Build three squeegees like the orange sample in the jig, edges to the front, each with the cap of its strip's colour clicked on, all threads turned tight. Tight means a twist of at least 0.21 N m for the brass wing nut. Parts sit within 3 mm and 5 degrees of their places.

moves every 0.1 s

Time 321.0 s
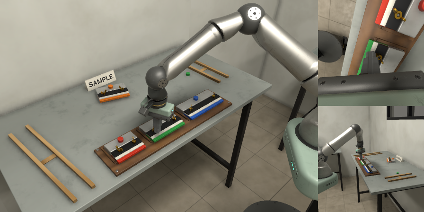C538 R495681442500600500410500543000e573585476

R484501495
R481500506
R478500512
R484500516
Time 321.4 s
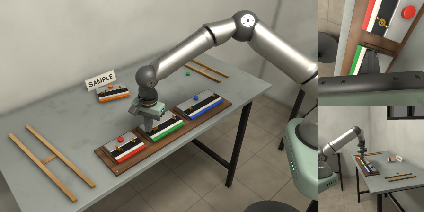C538 R487681445500600500410500543000e568590474

R495501516
R506500519
R513500523
R516500517
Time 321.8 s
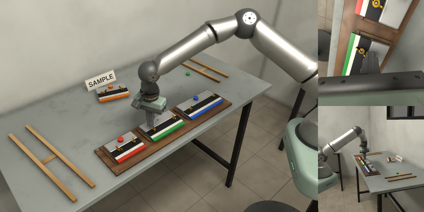C538 R490681454500600500410500543000e571590478

R516500504e511493509
R519500493
R521500488
R515500485
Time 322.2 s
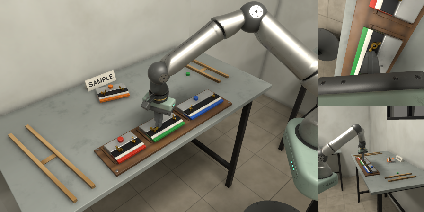C538 R498681451500600500410500543000e576585480

R505500484
R494501480
R487500478
R485500483
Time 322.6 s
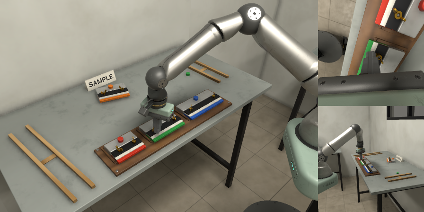C538 R495681442500600500410500543000e572585476

R485500495
R481500507
R477500513
R484500515e494512504
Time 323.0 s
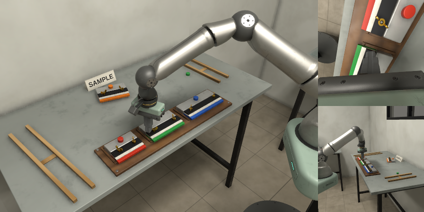C538 R487681446500600500410500543000e568590473

R496501515
R506500520
R513500523
R515500517
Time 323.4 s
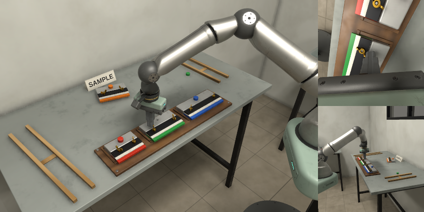C538 R490681454500600500410500543000e571590478

R515500505
R519501494
R522500487
R516500485
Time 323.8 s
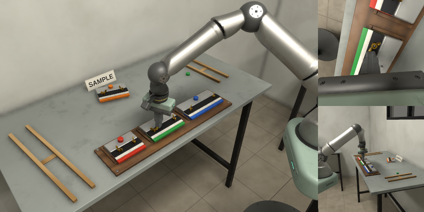C538 R498681451500600500410500543000e575585480

R505500484e499499497
R494501481
R487500478
R485500482
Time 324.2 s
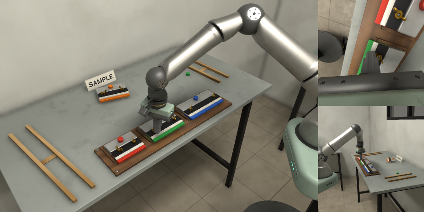C538 R495681442500600500410500543000e572586476

R486500493
R492500500
hold
hold
